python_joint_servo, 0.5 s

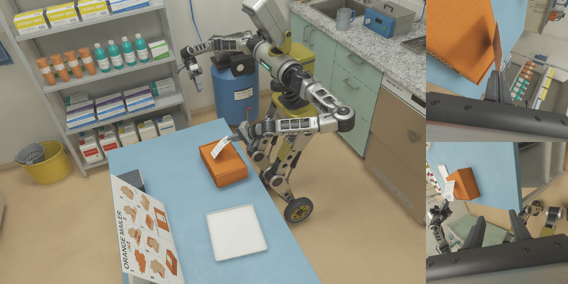R joints 62 63 -51 107 115 -76 -138, 421 -174 177, 3 71 -71, -3 -70 -71, 44. L joints 98 93 -107 124 -67 26 57, 432 259 154, 61 -62 -50, 35 -36 87, 0. Torso joints 400. Base. Camera 824 1341 1165, -21 -72 -66, -92 37 -11
right.servo_j([1.088, 1.097, -0.895, 1.871, 2.014, -1.322, -2.410])
right.gripper.move(0.044)
left.servo_j([1.711, 1.628, -1.875, 2.171, -1.173, 0.456, 0.995])
left.gripper.move(0.000)
torso.move(0.400)
base.move(0.000, 0.000, 0.000)

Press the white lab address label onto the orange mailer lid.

right.servo_j([1.164, 0.759, -1.040, 1.844, 1.747, -1.154, -2.197])
left.servo_j([1.684, 1.626, -1.912, 2.161, -1.113, 0.393, 0.898])
